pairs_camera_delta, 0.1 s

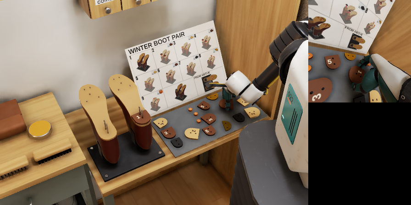R 305 -1 1655, 5 73 68, 6 -68 73, 55, tips 15 12 124, 24 82 126, 6 82 125, -10 40 59, -22 40 54. Base. Camera 1912, -4 -73 -68

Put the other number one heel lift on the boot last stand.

position x=-1 y=-3 z=-4 rotation rx=-0.1 ry=+0.0 rz=+0.0 grip=-14 thumb thumb_x=+0 thumb_y=+6 thumb_z=+0 index index_x=+0 index_y=-3 index_z=+0 middle middle_x=+0 middle_y=-4 middle_z=+0 ring ring_x=+0 ring_y=+0 ring_z=+0 little little_x=+0 little_y=+0 little_z=-1 | base forward=+0 left=+0 turn_left=+0.0
